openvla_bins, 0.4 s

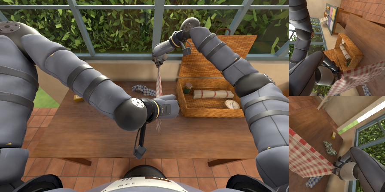R 81 -177 613, 1 43 90, -100 -1 1, 0, tips 16 44 124, 23 53 126, 5 48 126, -12 47 121, -27 49 109. L 76 50 439, 1 -3 100, -100 0 1, 0, tips 13 -41 124, 21 -49 125, 4 -48 126, -12 -47 122, -27 -49 109. Base. Head 0 52. Camera 798, 0 -62 -79

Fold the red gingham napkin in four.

128 144 148 128 128 128 0 128 128 128 128 128 128 128 128 128 128 128 128 128 128 128 128 144 148 128 128 128 1 128 128 128 128 128 128 128 128 128 128 128 128 128 128 128 128 128 128 128 128
